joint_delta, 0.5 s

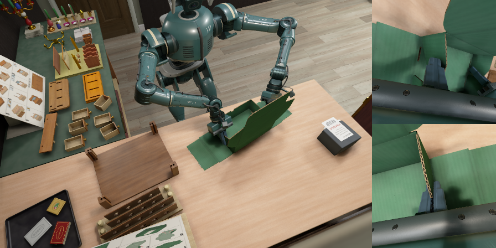R joints 96 31 -112 99 60 -60 78, 562 -116 24, 52 2 -85, 5 -100 0, 2. L joints 91 47 -101 98 88 -41 62, 559 124 62, 41 -48 -77, 5 -84 54, 0. Torso joints 321. Base. Camera 973 -509 968, -52 24 -82, 49 87 -5

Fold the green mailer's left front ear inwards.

R490492491493480495519498 L512388477413423504588500 B500500500
